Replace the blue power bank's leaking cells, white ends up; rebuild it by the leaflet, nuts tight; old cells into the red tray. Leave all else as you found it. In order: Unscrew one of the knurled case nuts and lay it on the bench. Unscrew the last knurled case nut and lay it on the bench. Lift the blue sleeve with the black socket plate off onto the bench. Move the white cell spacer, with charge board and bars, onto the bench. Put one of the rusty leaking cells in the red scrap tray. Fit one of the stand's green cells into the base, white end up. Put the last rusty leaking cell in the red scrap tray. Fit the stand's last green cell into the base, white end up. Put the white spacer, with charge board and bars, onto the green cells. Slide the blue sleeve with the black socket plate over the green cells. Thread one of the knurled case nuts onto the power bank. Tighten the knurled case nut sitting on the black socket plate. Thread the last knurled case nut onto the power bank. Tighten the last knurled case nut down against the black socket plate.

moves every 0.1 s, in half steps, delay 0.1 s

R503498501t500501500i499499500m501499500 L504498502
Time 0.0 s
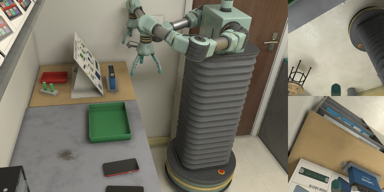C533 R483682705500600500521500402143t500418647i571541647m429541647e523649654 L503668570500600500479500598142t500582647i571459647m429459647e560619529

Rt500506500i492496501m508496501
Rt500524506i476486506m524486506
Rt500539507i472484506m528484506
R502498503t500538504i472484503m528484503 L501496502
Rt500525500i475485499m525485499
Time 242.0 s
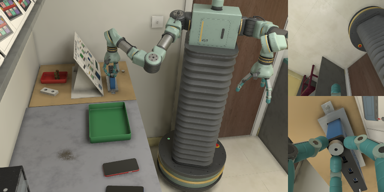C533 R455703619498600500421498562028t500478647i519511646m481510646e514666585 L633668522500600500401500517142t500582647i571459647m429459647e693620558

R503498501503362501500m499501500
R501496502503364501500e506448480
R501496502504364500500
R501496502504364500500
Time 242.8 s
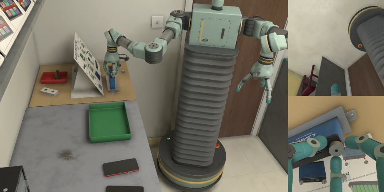C533 R456703619498600500437499422030t500477646i519512647m480511646e514649580 L633668522500600500401500517142t500582647i571459647m429459647e693620558

R501498502503364501500
R501498502503364501500e500448493
R501498502503362501500
R502496503503362501500
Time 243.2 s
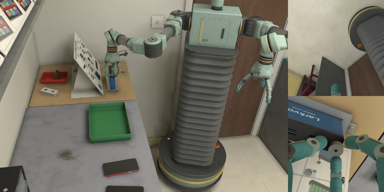C533 R455704618498600500510500400030t500477646i519512647m480511646e513641579 L633668522500600500401500517142t500582647i571459647m429459647e693620558

R502496503503362501500
R501496502503364501500
R501496502503364501500
R501498502504362500500
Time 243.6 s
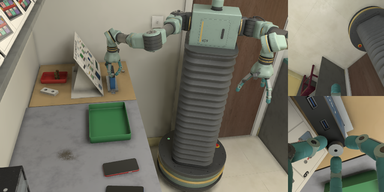C533 R455704619498600500577501436030t500477646i519512647m480511646e512632579 L633668522500600500401500517142t500582647i571459647m429459647e693620558

R502496503503362501500
R502498503503362501500
R502496503503364501500
R501498502503362501500
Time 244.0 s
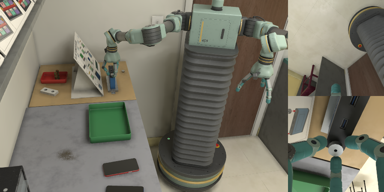C533 R455704619498600500600502509030t500477646i519512647m480511646e511624580 L633668522500600500401500517142t500582647i571459647m429459647e693620558

R503496501503362501500e490448514
R503496501503362501500
R503496501503370501500
R501498502502406499500
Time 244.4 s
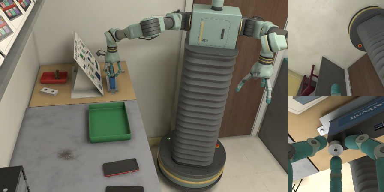C533 R456703618498600500565501576030t500477646i519512647m480511646e509616582 L633668522500600500401500517142t500582647i571459647m429459647e693620558

R501498502502448499500
hold
hold
hold
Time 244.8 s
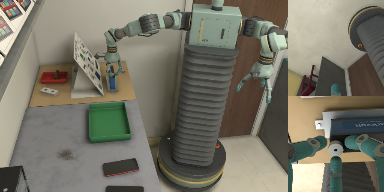C533 R455704618498600500538500593030t500477646i519512647m480511646e507612584 L633668522500600500401500517142t500582647i571459647m429459647e693620558

hold
R502496503t500504500i496497500m503498500
hold
Ri496497500m503498501
Rt500504501i495497500m504498501
Rt500504501i495497500m504498500
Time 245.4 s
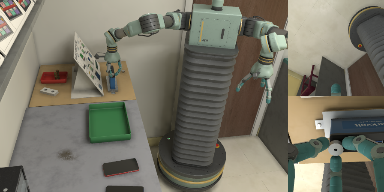C533 R456703619498600500538500593023t500481646i516509647m483510646e507612584 L633668522500600500401500517142t500582647i571459647m429459647e693620558

Rt500504500i499500499m505497499
Rt500499499i500500499m505497499
Rt500504498i494497497m504498498
Rt500508497i489494496m507496496
Rt500509497i489493495m507496496
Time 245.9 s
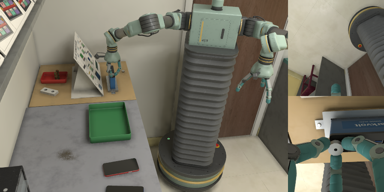C533 R456703619498600500538500593018t500483647i514509647m486508647e507612584 L633668522500600500401500517142t500582647i571459647m429459647e693620558

R501498502500508500500m508495496
R501498502498524501500t500507497
R501498502498556501500
R502498503498592501500
R503498501498622501500
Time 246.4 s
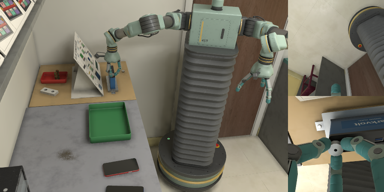C533 R455703619498600500549501587017t500484647i514508647m487509647e508613583 L633668522500600500401500517142t500582647i571459647m429459647e693620558

R501498502498638501500
R501498502496644500500
R501498502496646500500t500509496i489494494m508493495
R501498502496646500500i488493494m510492495e512550490
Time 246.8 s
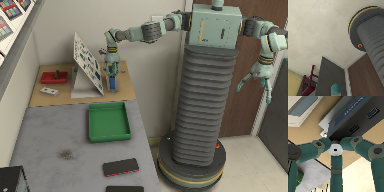C533 R456704618498600501594502533017t500483647i514508647m487509647e510621580 L633668522500600500401500517142t500582647i571459647m429459647e693620558

R502498503497646499500t500510495i487493493m510492494
R502498503497646499500
R502498503497646499500t500510496i488493494
R501498502498646501500
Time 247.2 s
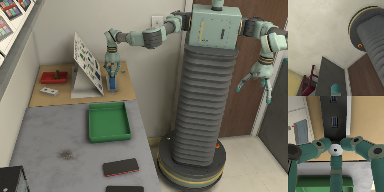C533 R456704618498600500588502453016t500484647i514508647m487508647e512629579 L633668522500600500401500517142t500582647i571459647m429459647e693620558

R502498503498646501500
R502498503497646502500e512556500
R502498503496646500500
R500498504496646500500
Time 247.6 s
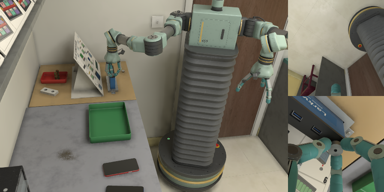C533 R456704618498600501526501403016t500484647i514508647m487508647e513639578 L633668522500600500401500517142t500582647i571459647m429459647e693620558

R500498504496646500500
R500498504497646499500
R502498503497646499500
R502498503497646499500e505552508
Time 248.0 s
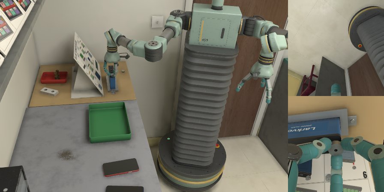C533 R456704618498600500446499416016t500484647i514508647m487509647e514647579 L633668522500600500401500517142t500582647i571459647m429459647e693619558

R502498503497646502500
R501498502497646502500
R501498502497646502500
R501498502497646499500
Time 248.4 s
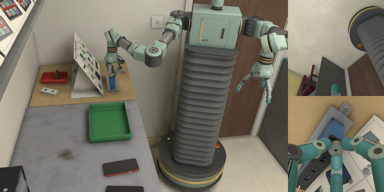C533 R456704618498600500402498482016t500484647i514508647m487509647e514656581 L633668522500600500401500517142t500582647i571459647m429459647e693620558

R501498502496646500500
R502498503496646500500m509491494
R502498503497646502500
R501498502497646499500
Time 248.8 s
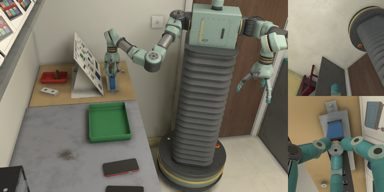C533 R456704619498600500421498561016t500484647i514508647m487509647e514665585 L633668522500600500401500517142t500582647i571459647m429459647e693620558

R501498502497646499500
R501498502497622499500
R501498502498578501500
hold
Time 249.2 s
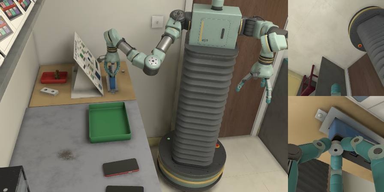C533 R455704619498600500489499599016t500484647i514508647m487508646e513672589 L633668522500600500401500517142t500582647i571459647m429459647e693620558

Rt500507497i491494496m506493496
hold
hold
R501498502500488500500t500505497i493496496m504494497
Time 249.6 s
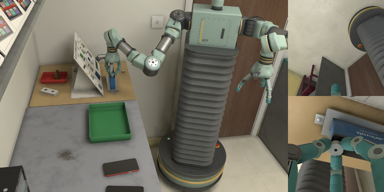C533 R455704619498600500505500600017t500484647i514508647m487508647e513673590 L633668522500600500401500517142t500582647i571459647m429459647e693620558

R501498502500470500500t500502499i497499499m502498499
R501498502500434500500t500499500i501500500m500501500e508482486
R503496501502402499500t500498500i502501500m499502500
R504496502503378501500t500497500i503501500m498502500
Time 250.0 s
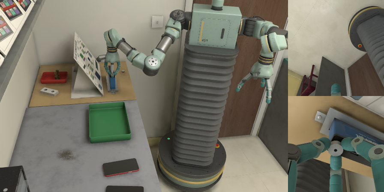C533 R455704618498600500483500599019t500482647i515509647m485509647e513672589 L633668522500600500401500517142t500582647i571459647m429459647e693620558

R502496503503368501500t500496500i504502500m497502500
R502498503503364501500t500496500i505502500m496502500
R501498502503362501500i503501500
R501498502503362501500e507450477
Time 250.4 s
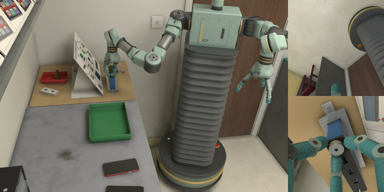C533 R456704619498600500421498561028t500478647i519511647m482511647e514666585 L633668522500600500401500517142t500582647i571459647m429459647e693620558

R501496502503362501500
R501496502504364500500
R501496502504364500500
R501496502504362500500
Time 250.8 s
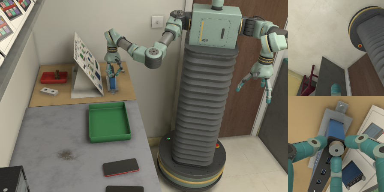C533 R456704618498600500401498488030t500477647i520511647m481512647e514657582 L633668522500600500401500517142t500582647i571459647m429459647e693620558

R501496502502362499500
R501498502502362499500
R502498503503364501500
R502498503503362501500e501448490
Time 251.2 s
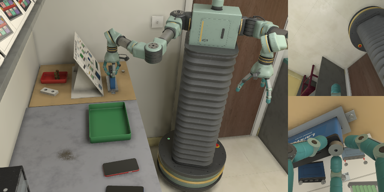C533 R456704618498600500438499421030t500477647i520511647m481512647e514649580 L633668522500600500401500517142t500582647i571459647m429459647e693620558

R501496502503362501500
R501496502504362500500
R501496502504364500500
R501496502503364501500
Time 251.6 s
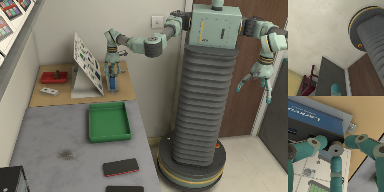C533 R455704619498600500511500401030t500477647i520511647m481512647e513640579 L633668522500600500401500517142t500582647i571459647m429459647e693620558

R501496502502362499500
R501498502502362499500
R502498503503362501500
R502498503503362501500
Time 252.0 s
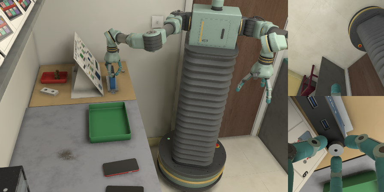C533 R455704618498600500578501437030t500477647i520511647m481512647e512632579 L633668522500600500401500517142t500582647i571459647m429459647e693620558

R502496503503362501500e494448506
R501496502503364501500
R501496502503364501500
R501496502503362501500
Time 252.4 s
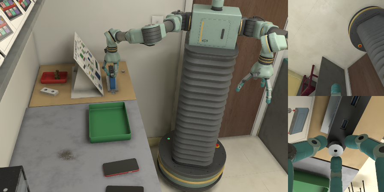C533 R455704619498600500600502510030t500477647i520511647m481512647e510624580 L633668522500600500401500517142t500582647i571459647m429459647e693620558

R502498503503362501500
R502498503503362501500
R501498502503370501500
R503496501502406499500
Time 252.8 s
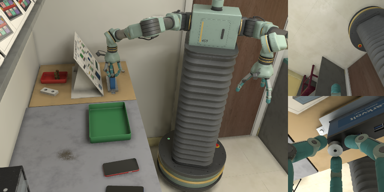C533 R455704619498600500564501577030t500477647i520511647m481512647e508616582 L633668522500600500401500517142t500582647i571459647m429459647e693620558

R503496501502448499500
hold
hold
hold
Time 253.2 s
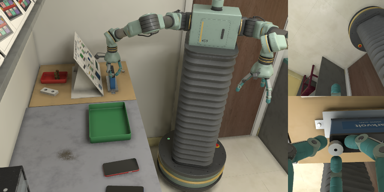C533 R456704619498600500537500593030t500477647i520511647m481512647e507612584 L633668522500600500401500517142t500582647i571459647m429459647e693620558

hold
Rt500506500i494497500m505497500
hold
Rt500506500i494497500m505497500
R499498503t500506500i494496499m505497500
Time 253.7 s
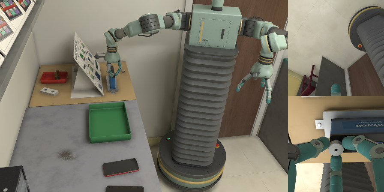C533 R456704618498600500537500593021t500482647i516509648m484509647e507612584 L633668522500600500401500517142t500582647i571459647m429459647e693620558

Rt500501500i498499499m505497500
Rt500504498i494497497m504497498
Rt500507496i491494495m508495495
Rt500510495i488493493m510494493
Rt500507496i491494495m508495495
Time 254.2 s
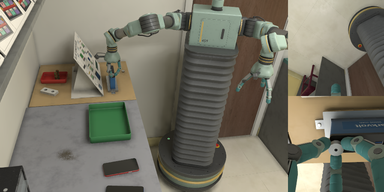C533 R455704618498600500537500593018t500483647i514508647m486508647e507612584 L633668522500600500401500517142t500582647i571459647m429459647e693620558

Rt500507497m508496496
R502496503500508500500
R502496503498524501500
R502498503498554501500
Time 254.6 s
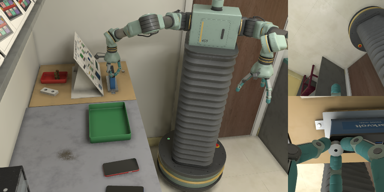C533 R455704618498600500538500592017t500483647i514508647m486508647e507612584 L633668522500600500401500517142t500582647i571459647m429459647e693620558

R502498503498588501500i490495495
R502498503498616501500t500508496m509495495
R501498502498630501500t500509496i489495495m510494495e517546482
R501498502497636499500t500510495i488494494m511493494
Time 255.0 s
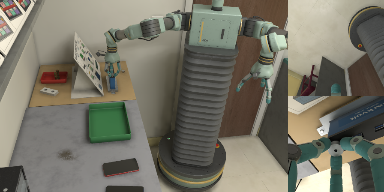C533 R455704618498600500577501563017t500483647i514507647m486509646e509617582 L633668522500600500401500517142t500582647i571459647m429459647e693620558

R502496503497636499500t500510496
R502498503497638499500i487494494
R502496503498638501500
R501498502498638501500
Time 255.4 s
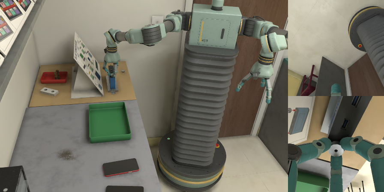C533 R455704618498600500600502491016t500484647i514507647m486509646e510624580 L633668522500600500401500517142t500582647i571459647m429459647e693620558

R501498502497636502500
R502498503497636502500
R502498503496638500500
R502498503496638500500
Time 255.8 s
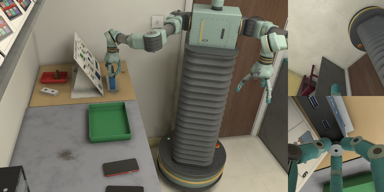C533 R455704619498600501565502424016t500484647i514508647m486509646e512633579 L633668522500600500401500517142t500582647i571459647m429459647e693620558

R501496502497638499500e509544499
R501496502497638499500
R501496502497638499500
R501498502497638502500i487495494m510491494
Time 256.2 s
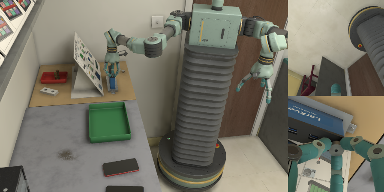C533 R455704619498600501492500400016t500484647i514507647m487509647e513640579 L633668522500600500401500517142t500582647i571459647m429459647e693620558

R501498502497636502500t500508497i488496495m508492495
R501498502497614502500t500506497i489498495m507491495
R501498502498572501500
Ri489499496m506491496
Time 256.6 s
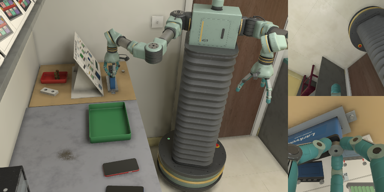C533 R455704618498600500429499430016t500484647i514506647m487510647e514649580 L633668522500600500401500517142t500582647i571459647m429459647e693620558

hold
Rt500507497i488499496m508491495
Rt500508496i487499494m509490494
R500496504500506500500t500509496i486498494m510489493
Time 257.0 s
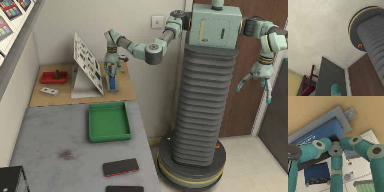C533 R455704618498600501423499436016t500484647i514506647m486509647e514651580 L633668522500600500401500517142t500582647i571459647m429459647e693620558

R500496504498532501500
R500496504497562499500i486499494
R500496504497586499500
R500496504497596499500
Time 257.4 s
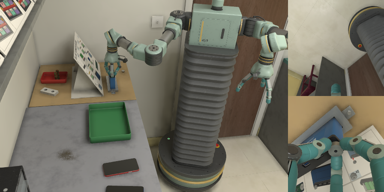C533 R455704618498600500412498453016t500484646i513507647m486509647e514652580 L633668522500600500401500517142t500582647i571459647m429459647e693620558

R500498504498600501500e505536508
R502496503498600501500
R502496503498600501500
R502496503498594501500
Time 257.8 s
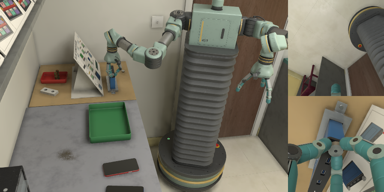C533 R455704618498600500400498506016t500484646i514506647m487510647e514657582 L633668522500600500401500517142t500582647i571459647m429459647e693620558

R500498504498568501500i485500494m509487493
R502498503500540500500
hold
R503496505
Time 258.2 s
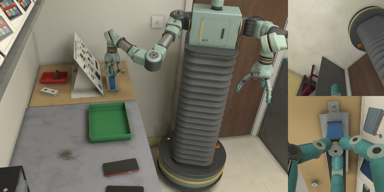C533 R455704618498600500409498541016t500484646i514506647m487510646e514662583 L633668522500600500401500517142t500582647i571459647m429459647e693620558

hold
Ri485502494m508485493
Rt500504498i493500497m505494497
Rt500501500i500499500m501500500
Rt500499500i501500500m499501500
Rt500497500i502501500m497501500
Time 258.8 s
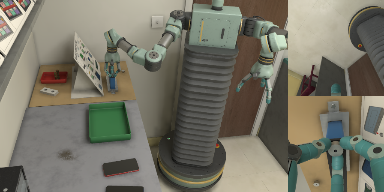C533 R455704618498600501409498542017t500484647i515506647m487511646e514662584 L633668522500600500401500517142t500582647i571459647m429459647e693620558

R501498502t500496500i502503500m496501500
Rt500493500i505505499m493502500
Rt500495500i504506499m495501500
Ri503504499m496500500
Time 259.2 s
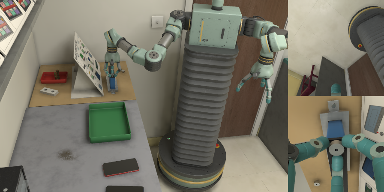C533 R455704619498600501409498542026t500479647i519508647m484512647e514662584 L633668522500600500401500517142t500582647i571459647m429459647e693620558

Ri501502500
Ri499500500
Ri499500500
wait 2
R502476503500492500500
R502456503500480500500
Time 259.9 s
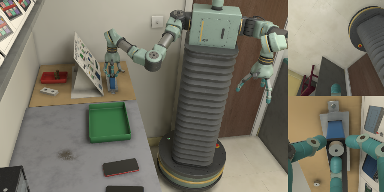C533 R455704618498600501409498542032t500476647i521512647m480512647e514662584 L633668522500600500401500517142t500582647i571459647m429459647e693620558

R502444511500448500500
R505446518500414500500
R508454535502386499500
R513464554502372499500
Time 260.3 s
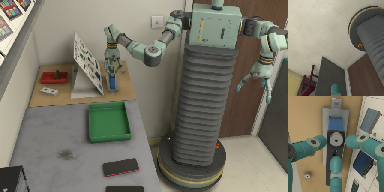C533 R456697619498600500402498520032t500476647i521512647m480512647e513652581 L633668522500600500401500517142t500582647i571459647m429459647e693620558

R515480580503366498500
R520496603503364498500e452420518
R524508620503366498500e438424530
R527516629502368499500e428432543
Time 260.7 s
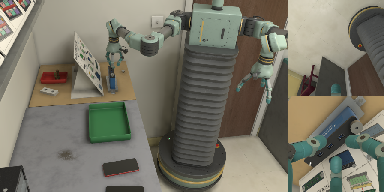C533 R458693630498600500414499449032t500476647i521512647m480512647e507638582 L633668522500600500401500517142t500582647i571459647m429459647e693620558

R529520636502368499500
R531522639502368499500
R530524637502368499500
R529530631502368499500
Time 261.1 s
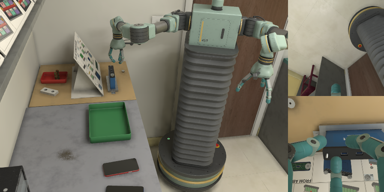C533 R462696652499600499472499404032t500476647i521512647m480512647e493626591 L633668522500600500401500517142t500582647i571459647m429459647e693620558

R525542614502366499500
R521558593502364499500
R517576568503364501500
R513586546501368502500
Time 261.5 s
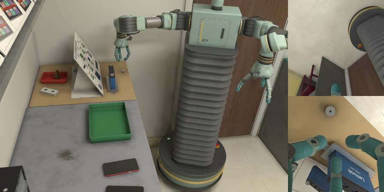C533 R466703671500600499545499411032t500476647i521512647m480512647e478621608 L633668522500600500401500517142t500582647i571459647m429459647e693620558

R510586527501394502500
R506574513501424502500
R503548505501458502500
R502524503500480500500
